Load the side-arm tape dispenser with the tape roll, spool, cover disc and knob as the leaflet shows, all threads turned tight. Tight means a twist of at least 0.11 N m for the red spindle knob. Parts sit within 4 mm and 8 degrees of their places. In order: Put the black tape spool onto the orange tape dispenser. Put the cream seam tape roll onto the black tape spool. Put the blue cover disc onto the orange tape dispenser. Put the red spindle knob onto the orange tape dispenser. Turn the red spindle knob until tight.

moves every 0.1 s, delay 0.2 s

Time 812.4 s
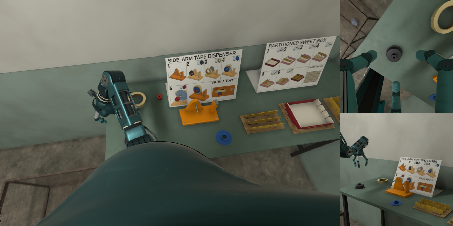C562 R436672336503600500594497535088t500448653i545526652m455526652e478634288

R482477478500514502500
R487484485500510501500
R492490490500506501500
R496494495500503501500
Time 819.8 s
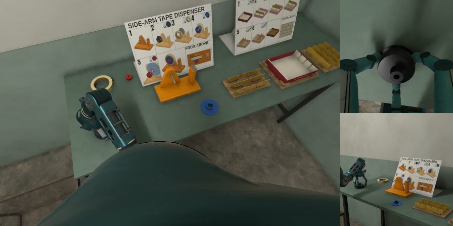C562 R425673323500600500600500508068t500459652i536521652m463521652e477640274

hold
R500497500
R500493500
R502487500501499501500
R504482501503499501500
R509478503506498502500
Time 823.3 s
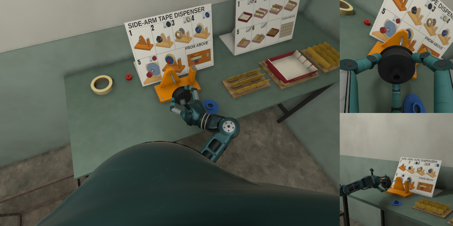C562 R514649350467533589594500535068t500459652i536521652m463521652e507647257

R488502529509500503500
R492501521507500502500
R495499514
R496498510
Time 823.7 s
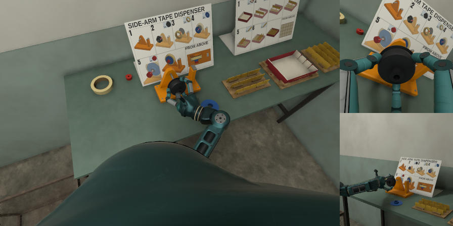C562 R509650363466520592594500535068t500459652i536521652m463521652e508646261

R497499507501500500500
R498500504502500501500
R499500503502500501500
R499501502502500500500
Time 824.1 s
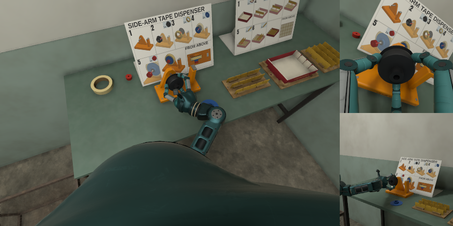C562 R507650368466516592594500535068t500459652i536521652m463522652e509645264

R499501502502500501500
R499502502503500501500
R499502502504500501500
R499501501503500501500
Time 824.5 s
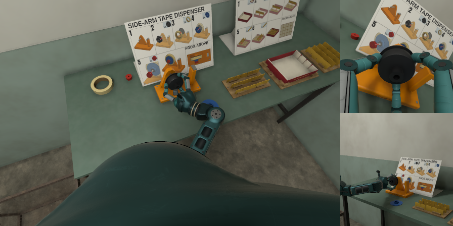C562 R507650369465513593594500535068t500459652i536521652m463521652e509645265

R500500501502500501500
R500500500
R500500500i470484488
hold
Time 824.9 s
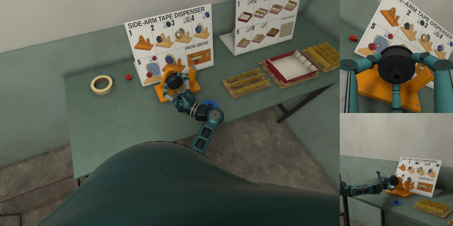C562 R506650369465508593594499535068t500459652i536521652m463521652e509645265

Ri470484488
R499500502501500501500i470484488
R498501504503500501500i470484488
R497501507504500501500i470484488
R496501510504500502500i470484488
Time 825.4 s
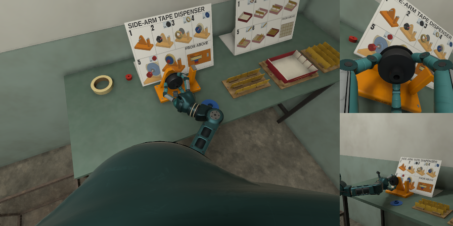C562 R506650370465506594594500535068t500459652i536521652m463521652e509645265

R495500514503500502500i470484488
R494500516502500501500i470484488
R495500514i470484488
R496500510i470484488
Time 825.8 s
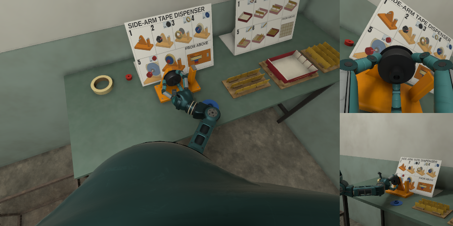C562 R504650375465501594594500535068t500459652i536521652m463521652e510644268

R497499506i470484488
R499500503i470484488
Rt500524493i469484488
Ri469484488
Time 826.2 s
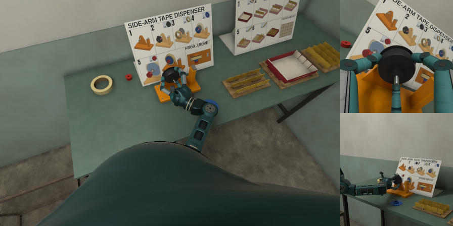C562 R503650379465500594594500535068t500459652i536521652m463521652e510643272

Ri469484488
Ri469484488
Rt500519495i476488492m524486492
R499500501500500499500t500506499i492496499m508495499
R499500501501500498500t500499500i501500500m499500500
R500500501501500498500t500499500
Rt500498500i501501500m499501500
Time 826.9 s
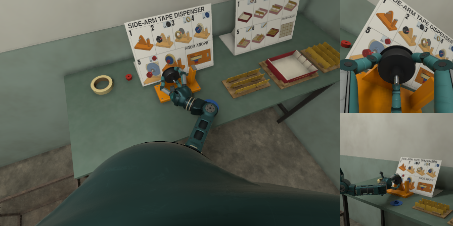C562 R503650379465500594594499535069t500458652i537521652m462522652e510643272

R500500500t500498500i501501500m499501500
Rt500495500i504502500m496502500
Rm496502500
hold
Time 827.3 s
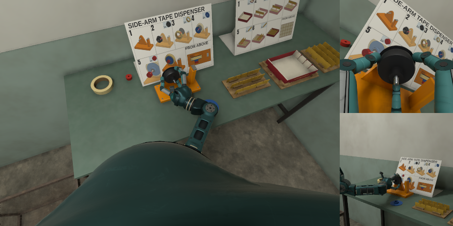C562 R503650379465500594594498535074t500455652i539522652m460523652e511643272

Rm499500500
hold
Rt500497500i503502500m498501500
R501500497t500495500i505503500m497502500
R502500493t500496500i504502500
R504500488
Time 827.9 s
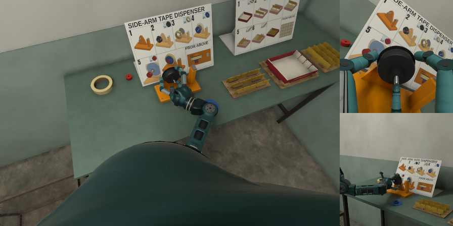C562 R503650379465500594594498535084t500450652i543525652m456525652e511643272

R506500484
R507500482
R507500483
R505500487
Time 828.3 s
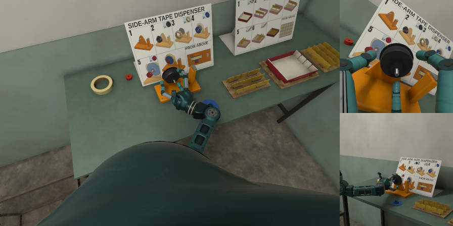C562 R505651373465500594594498535089t500447652i546526652m454526652e510644268

R503500492
R501500496
hold
hold
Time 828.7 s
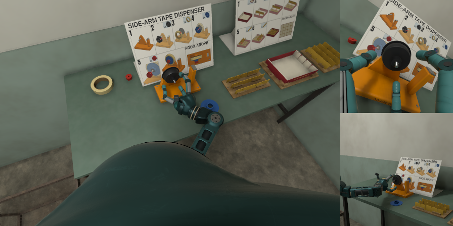C562 R507651368465500594594498535089t500447652i546526652m454526652e509645264

hold
B500500499
R499500500 B500500497
R498500500 B500500495
R496500500500499500500 B500500493
R495500500 B500500490
